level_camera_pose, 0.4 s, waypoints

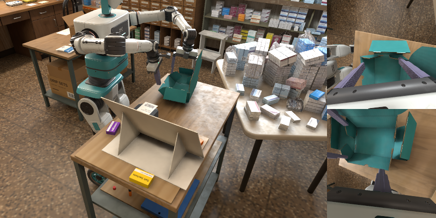R -7 722 1291, 17 96 21, -31 25 -92, 0. L 146 723 1425, -10 99 4, 98 10 -16, 127. Base. Camera 811, 2 58 82, 100 -3 0
R498681573517596521469525408000 L536681606490599504598510484127 B500500500

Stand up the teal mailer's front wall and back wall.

R501684566512598516468519407000 L536684607486599505598515484128
